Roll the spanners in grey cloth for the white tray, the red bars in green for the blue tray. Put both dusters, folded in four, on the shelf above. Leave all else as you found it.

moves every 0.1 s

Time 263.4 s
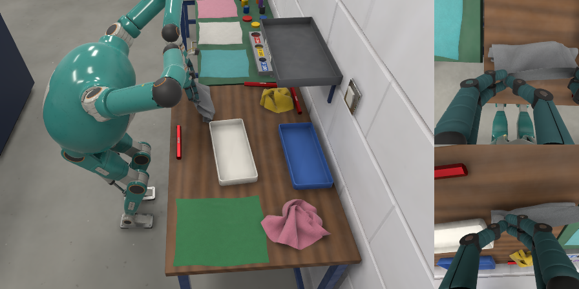C548 R474735532530595502496499600000t500493644i512506645m488507645e460667458 L468734567530595502506500400000t500506644i512493645m488493645e446662639

R490511499500500498500 L490512500501500498500
R491512499 L491513500500500498500
R492512499501500499500 L492513500e502500496
R493513499501500499500 L493513500500500499500
R493513499500500498500e502501505 L493513499500500498500
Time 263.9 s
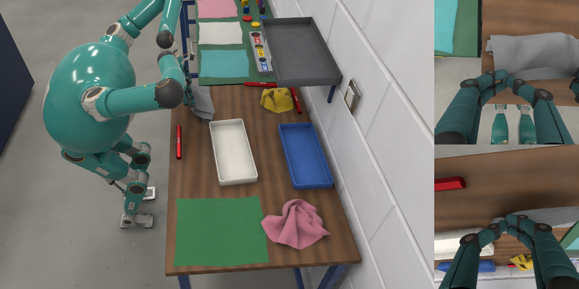C548 R470740532533594503496498600000t500493644i512506645m488507645e462669458 L464740567533594502506500400000t500506644i512493645m488493645e447662637

R494513500 L493514500
R495513500 L494514500
R496513499 L496514499
R496513499 L496515499
R498513500 L498513500
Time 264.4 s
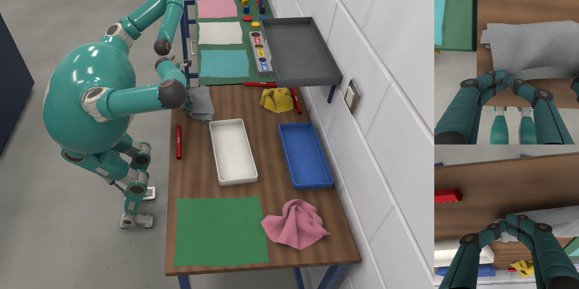C548 R467748532534594502496499600000t500493644i512506645m488507645e464671461 L461748566534594502507500400000t500506644i512493645m488493645e451666634

R499512500 L499512501
R500510500 L500511500
R500508500 L500509500
R501507500 L501508500e503503497
R501507500 L501508500e502500496
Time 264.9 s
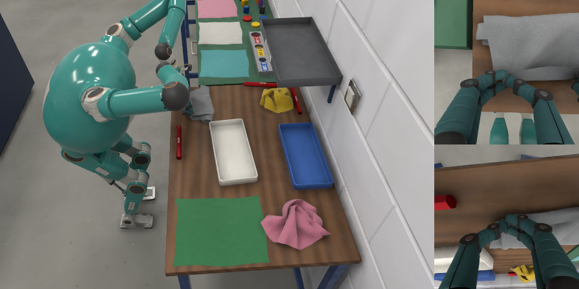C548 R467753532534594502496499600000t500493644i512506645m488507645e466674462 L461754566534594502506500400000t500506644i512493645m488493645e453669633

L501505500e501500497
Le501502500
hold
hold
hold
R501500498 L500500502
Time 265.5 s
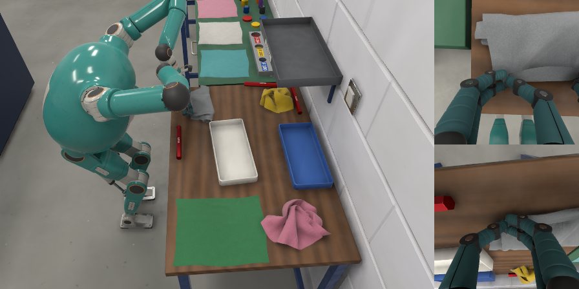C548 R468754532534594502497499600000t500493644i512506645m488507645e466675462 L462755566534594502507500400000t500506644i512493645m488493645e454669632

R501500497t500499500i500501500m500500499 L500500504t500501500i500501500m500501500
R500500496t500495501i500505501m500504501 L500500504t500505501i500497501m500496501
R500500497t500492502i500507501m500507501 L500500503t500508501i500494501m500493501
R500500497t500490502i500509502m500509502 L500500503t500510501i500491501m500491501
R500500497t500494501i500506501m500506501 L500500503t500505501i500495501m500495501
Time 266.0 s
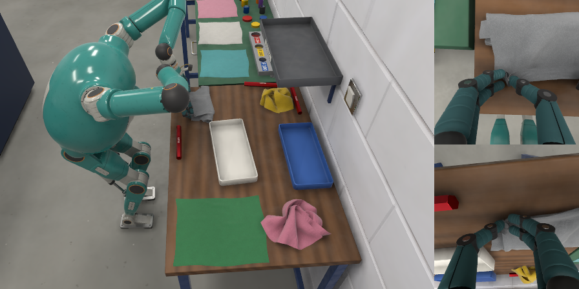C548 R468754530534594502497499600008t500486645i512511646m488512646e465675460 L462755568534594502507500400009t500514645i512488646m488488646e453669635

R500500497t500493500i500510501m500507500 L500500503t500506501i500493501m500491501
R500501498i500510501 L500500503i500495500m500492500
Rt500497500i500509500 Lm500491500
Ri500508501
L500500500m500499501
